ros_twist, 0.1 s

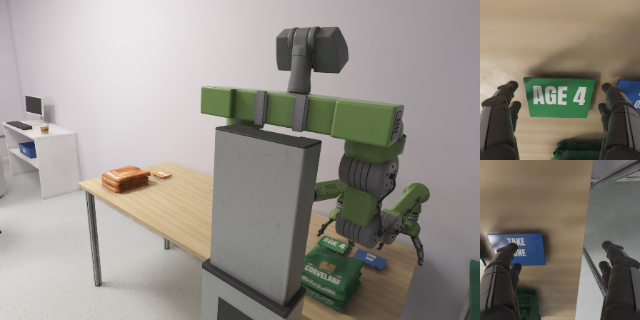R 536 -286 79, -11 0 -99, 0 -100 0, 126, tips 19 -74 147, 18 74 146, -18 74 147, -18 -74 147. L 531 -28 36, -10 0 -99, 0 -100 0, 126, tips 19 74 147, 18 -74 147, -18 -74 147, -18 74 147. Base. Camera -682 -357 733, 77 57 -29, 61 -79 6

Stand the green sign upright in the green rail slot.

right_twist: {linear: {x: 0.000, y: 0.000, z: 0.000}, angular: {x: 0.00, y: 0.00, z: 0.00}}
right_gripper: {position: 0.126}
right_thumb: {thumb_x: 0.000, thumb_y: 0.000, thumb_z: 0.000}
right_index: {index_x: 0.000, index_y: 0.000, index_z: 0.000}
right_middle: {middle_x: 0.000, middle_y: 0.000, middle_z: 0.000}
right_ring: {ring_x: 0.000, ring_y: 0.000, ring_z: 0.000}
left_twist: {linear: {x: 0.002, y: -0.001, z: -0.039}, angular: {x: 0.00, y: 0.00, z: 0.00}}
left_gripper: {position: 0.126}
left_thumb: {thumb_x: 0.000, thumb_y: 0.000, thumb_z: 0.000}
left_index: {index_x: 0.000, index_y: 0.000, index_z: 0.000}
left_middle: {middle_x: 0.000, middle_y: 0.000, middle_z: 0.000}
left_ring: {ring_x: 0.000, ring_y: 0.000, ring_z: 0.000}
cmd_vel: {linear: {x: 0.000, y: 0.000}, angular: {z: 0.00}}
